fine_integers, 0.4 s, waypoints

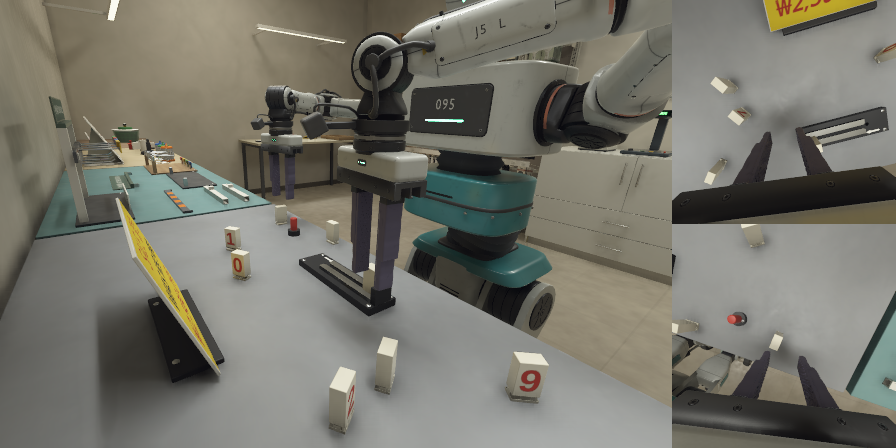R 354 -376 84, 0 0 -100, 26 -97 0, 51. L 463 166 97, 0 0 -100, -7 -100 0, 45. Base. Camera 729 479 303, -52 -79 -32, -84 54 2
35381,-37627,8363,-31134,-4047,-15,5083,46276,16629,9745,31366,-1131,-2,4475,0,0,0

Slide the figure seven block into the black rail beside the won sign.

35383,-37639,8356,-31133,-4047,-16,5083,49196,19530,8978,30263,8332,32,4775,2,1,0
